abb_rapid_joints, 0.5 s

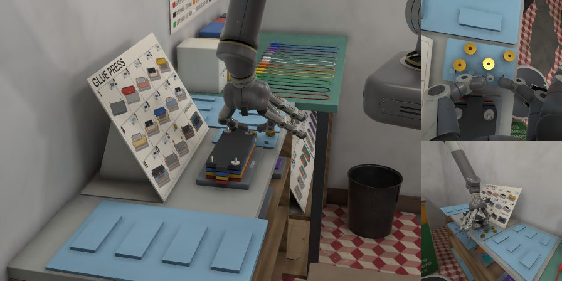R joints -48 49 -39 125 2 20 165, 490 -29 41, 8 -44 -89, -93 -36 10, 20, tips 0 -23 157, 30 123 159, 0 21 160, -30 125 157. Torso joints 853. Base. Camera -162 1225 616, 49 -78 -39, -85 -52 -1
MoveAbsJ [-47.8,49.2,-38.7,124.9,1.6,20.5,164.6], vmax, fine, tool0;
g_MoveTo 20.5;
Set_thumb [0.0,-22.9,157.5];
Set_index [30.3,122.8,158.8];
Set_middle [0.0,20.9,160.2];
Set_ring [-30.3,124.5,156.9];
Set_torso [852.6];
Set_base [0.0,0.0,0.0];

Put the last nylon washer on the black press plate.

MoveAbsJ [-48.9,54.3,-38.3,124.0,9.7,17.5,161.6], vmax, fine, tool0;
g_MoveTo 20.3;
Set_thumb [0.0,-22.8,157.5];
Set_index [30.3,124.9,156.7];
Set_middle [0.0,20.8,160.2];
Set_ring [-30.3,124.8,156.7];
Set_base [-0.1,0.0,0.0];
